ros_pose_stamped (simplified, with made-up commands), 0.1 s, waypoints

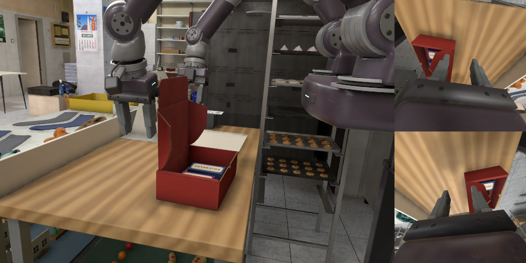R 483 -121 187, 1 26 -97, -100 6 1, 50. L 505 213 187, -2 -26 -97, 100 -7 0, 50. Base. Camera 237 790 347, 22 -94 -25, -97 -24 4
right_pose: {position: {x: 0.4827, y: -0.1211, z: 0.1873}, orientation: {x: -0.679, y: 0.722, z: 0.092, w: 0.093}}
right_gripper: {position: 0.0501}
left_pose: {position: {x: 0.5051, y: 0.2134, z: 0.1875}, orientation: {x: 0.726, y: 0.675, z: -0.096, w: 0.090}}
left_gripper: {position: 0.0497}
base: {forward: 0.0000, left: 0.0000, turn_left: 0.000}

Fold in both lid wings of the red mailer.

right_pose: {position: {x: 0.4757, y: -0.1107, z: 0.1652}, orientation: {x: -0.677, y: 0.722, z: 0.098, w: 0.106}}
left_pose: {position: {x: 0.4974, y: 0.2047, z: 0.1650}, orientation: {x: 0.721, y: 0.678, z: -0.105, w: 0.101}}
base: {forward: -0.0001, left: 0.0001, turn_left: 0.000}
